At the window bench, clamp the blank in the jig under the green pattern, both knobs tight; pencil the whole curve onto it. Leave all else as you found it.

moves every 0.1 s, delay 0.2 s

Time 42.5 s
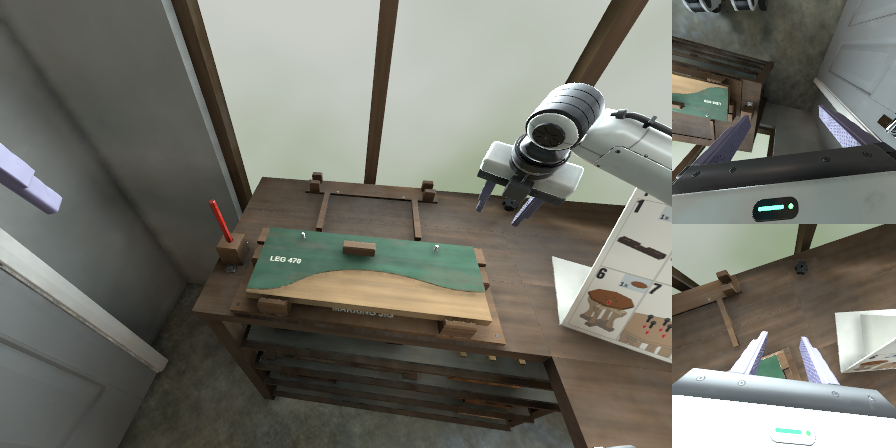C546 R585600355522592532581501441060e622552280 L400555306497598520404503474128e376496222 E491546

hold
hold
B500500505
B500500518
R498500501 B500500536
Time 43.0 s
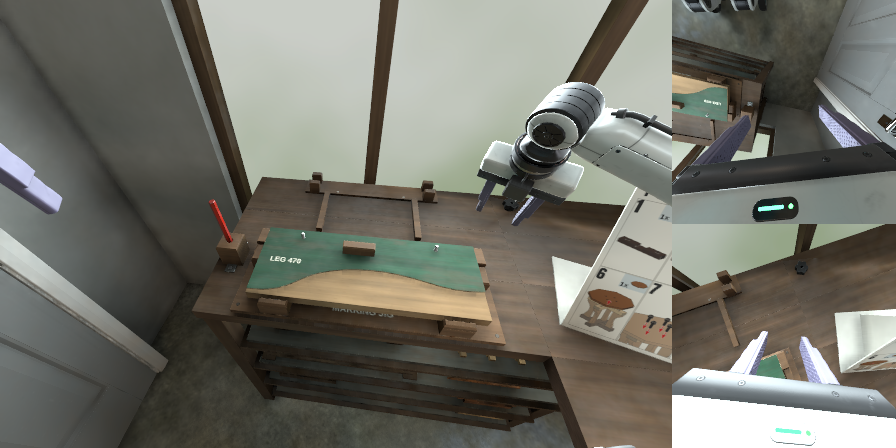C546 R585600355522592532581501441060e622552280 L400555306497598520404503474128e376496222 E491546

L498500499 B500500551
B500500558
B500500556
R500500500 B500500546
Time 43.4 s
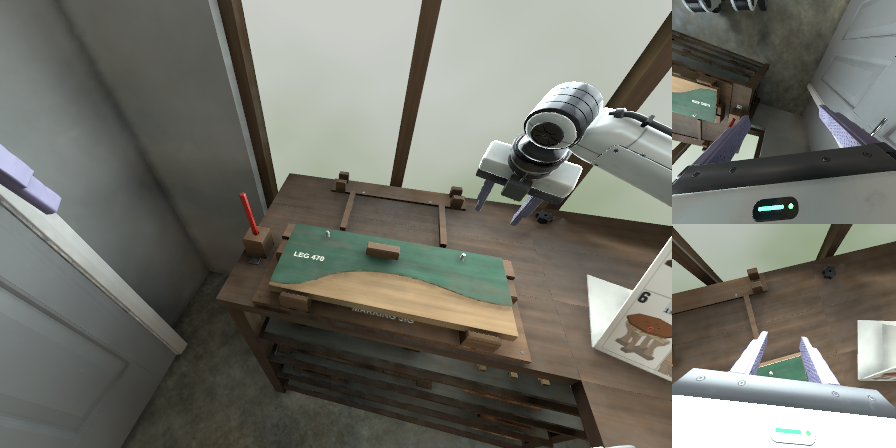C546 R585600356522592532581501442060e621552281 L400555306497598520404503474128e376496222 E491546

L501500500 B500500530
R501500500 B500500512
R502500499 L502500501
hold
